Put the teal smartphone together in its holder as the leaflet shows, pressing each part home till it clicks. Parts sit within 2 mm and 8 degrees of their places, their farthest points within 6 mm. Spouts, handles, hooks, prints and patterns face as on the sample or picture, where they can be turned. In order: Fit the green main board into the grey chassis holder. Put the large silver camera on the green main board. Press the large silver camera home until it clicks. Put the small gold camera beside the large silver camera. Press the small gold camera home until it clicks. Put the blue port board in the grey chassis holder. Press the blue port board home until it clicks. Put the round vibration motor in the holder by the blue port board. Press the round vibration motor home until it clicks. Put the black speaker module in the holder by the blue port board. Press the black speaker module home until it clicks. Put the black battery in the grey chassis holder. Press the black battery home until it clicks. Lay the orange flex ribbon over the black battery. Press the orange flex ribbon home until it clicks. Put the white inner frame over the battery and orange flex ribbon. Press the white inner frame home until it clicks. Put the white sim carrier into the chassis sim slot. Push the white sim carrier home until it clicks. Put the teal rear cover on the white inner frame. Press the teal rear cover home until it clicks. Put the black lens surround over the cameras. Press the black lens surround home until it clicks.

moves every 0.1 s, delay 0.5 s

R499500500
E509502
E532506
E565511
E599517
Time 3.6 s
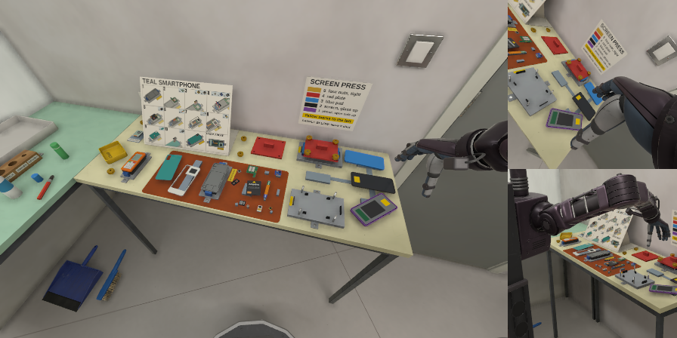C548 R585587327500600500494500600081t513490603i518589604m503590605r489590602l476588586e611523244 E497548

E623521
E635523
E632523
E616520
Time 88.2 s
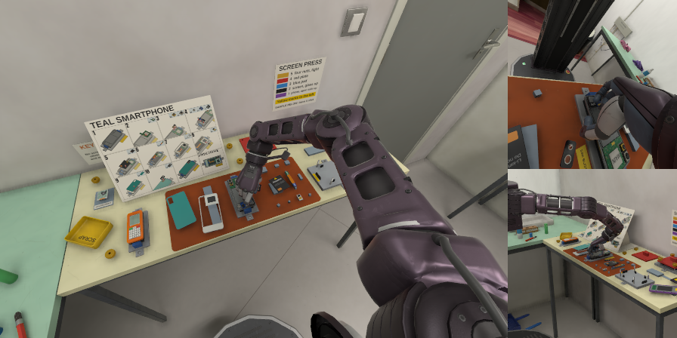C548 R498640344497600493459492409016t514519591i515559590m505536562r491534555l482533550e542564327 E480549

Ri498504508
R501504500i498504508
R502497501501502499500i498505509
R504489503501509500500i498506507
R506483504502517500500
R508485505502525499500i500501500e537491494
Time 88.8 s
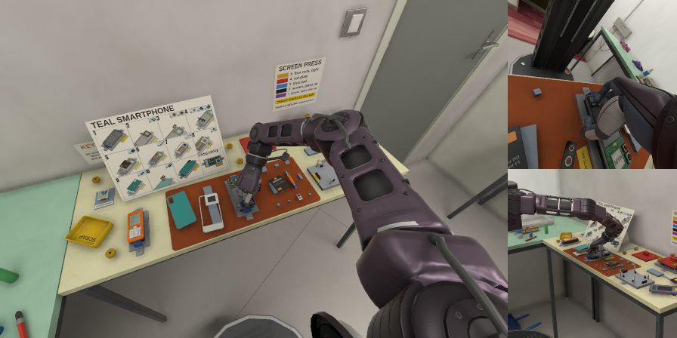C548 R498641345497600492459492409016t514519591i515558588m505536562r491534555l482533550e541565328 E480549

R511490506502531499500i501497496e543499490
R513496507501534500500e543501487
R513497508501535500500i501498497e541501485
R512498507501535499500i500499498
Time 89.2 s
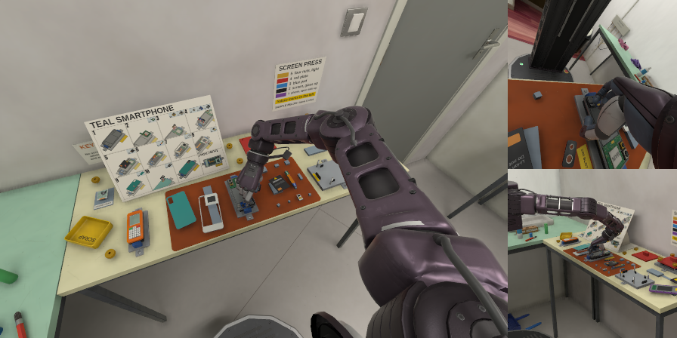C549 R499637345496600493452492413018t514519591i513563596m505536562r491534555l482533550e548561327 E480549

R511498507501534499500
R512498507501534499500
R512498508500534499500e521487489
R512498508500535499500e519485489
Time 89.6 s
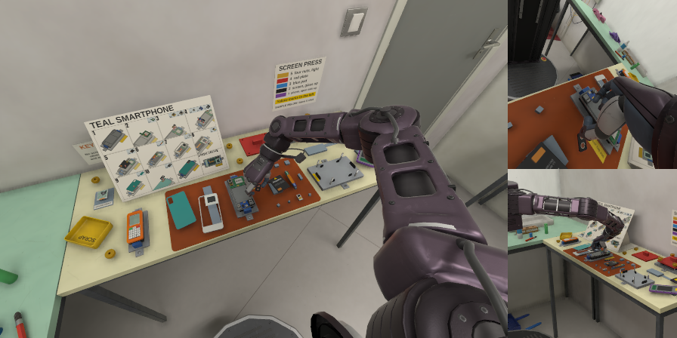C549 R504634348495600497418494443017t514518591i514560593m505536562r491534555l482533550e565561322 E480549

R511498508500534499500e515486491
R510498507500531499500e510487494
R509498506500527499500e504485497
R508498505500524499500e501486499
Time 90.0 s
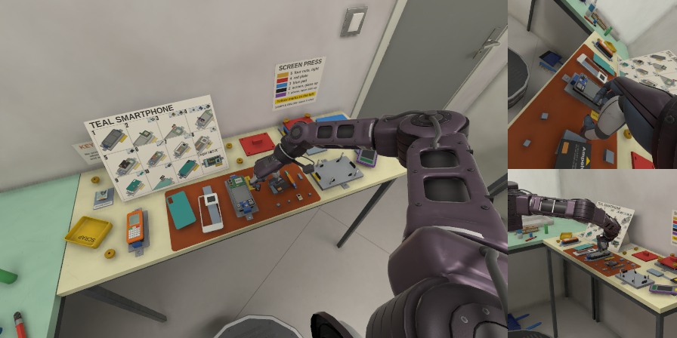C549 R508633351496600500402496482017t514519591i514560591m505536562r491534555l482533550e574559318 E480549

R507499504499523500500e506498496
R506499505499524500500e513512492
R508499506500525499500
R509498507500526499500
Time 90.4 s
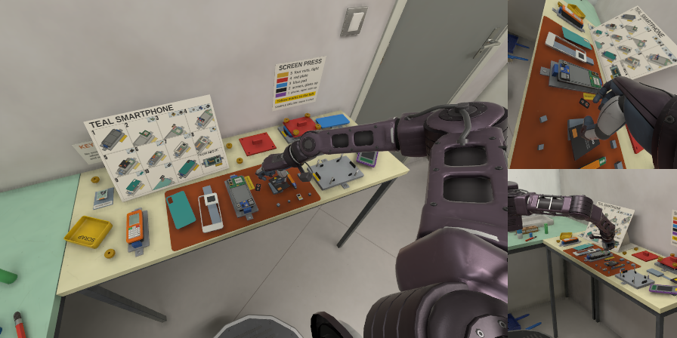C549 R513633355498600501405498530017t514519591i514560591m505536562r491534555l482533550e580553315 E480549

R508497507500525499500
R506498505500519500500
R504499503501511500500
R501500501500505500500
